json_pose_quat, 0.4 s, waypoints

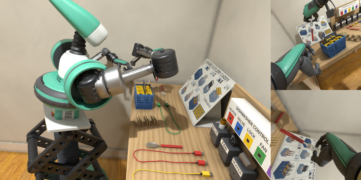R 582 -3 249, 68 -51 -53, 69 69 23, 6, tips 18 31 107, 18 59 108, 6 45 63, -10 43 56, -22 42 51. L 413 202 115, 7 -49 -87, -73 57 -37, 19, tips 16 -23 107, 17 -71 108, 6 -43 74, -10 -41 66, -21 -40 59. Base. Camera -120 -855 583, 45 78 -43, 88 -47 7
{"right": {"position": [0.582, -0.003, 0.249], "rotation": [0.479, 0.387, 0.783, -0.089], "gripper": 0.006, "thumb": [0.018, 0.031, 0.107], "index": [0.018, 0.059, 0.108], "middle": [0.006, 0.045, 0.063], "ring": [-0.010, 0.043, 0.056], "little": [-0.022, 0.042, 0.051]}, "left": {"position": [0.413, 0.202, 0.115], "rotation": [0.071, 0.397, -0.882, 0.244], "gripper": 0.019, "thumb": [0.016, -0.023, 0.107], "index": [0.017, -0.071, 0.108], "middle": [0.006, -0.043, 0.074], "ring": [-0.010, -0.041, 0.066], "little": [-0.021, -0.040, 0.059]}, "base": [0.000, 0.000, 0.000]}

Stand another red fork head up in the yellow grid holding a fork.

{"right": {"position": [0.506, -0.007, 0.273], "rotation": [0.589, 0.204, 0.769, -0.141], "gripper": 0.000, "thumb": [0.018, 0.042, 0.101], "index": [0.021, 0.047, 0.101], "ring": [-0.010, 0.043, 0.055], "little": [-0.021, 0.041, 0.051]}, "left": {"rotation": [0.070, 0.397, -0.882, 0.244], "gripper": 0.020, "thumb": [0.016, -0.023, 0.106], "ring": [-0.010, -0.041, 0.065]}}
